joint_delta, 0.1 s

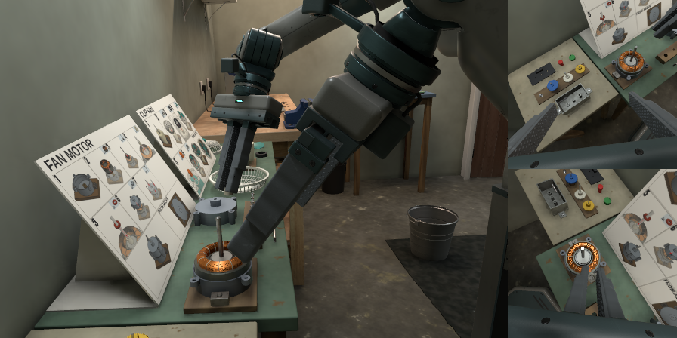R joints 61 38 -84 123 -135 72 45, 545 -71 172, 35 30 -89, 66 -76 0, 15. L joints 14 27 -6 135 -134 103 -2, 521 216 235, 45 -36 -82, -63 -78 0, 128. Torso joints 911. Base. Camera 603 570 403, -16 -94 -30, -98 18 -5

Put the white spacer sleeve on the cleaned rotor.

R505429501446487517525493 L500500501501502500501500 B500500500
